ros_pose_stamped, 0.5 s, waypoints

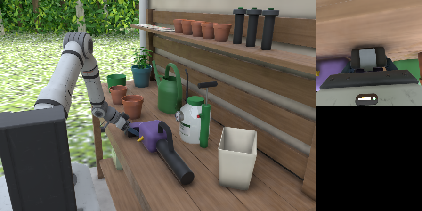R 500 -416 21, -4 -77 -64, 100 -6 0, 75. Camera -747 -55 637, 87 -34 -35, -37 -93 0
pose: {position: {x: 0.4999, y: -0.4157, z: 0.0212}, orientation: {x: 0.657, y: 0.621, z: -0.310, w: 0.293}}
gripper: {position: 0.0749}

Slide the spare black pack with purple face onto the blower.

pose: {position: {x: 0.5122, y: -0.4181, z: 0.0509}, orientation: {x: 0.699, y: 0.589, z: -0.321, w: 0.249}}
gripper: {position: 0.0649}
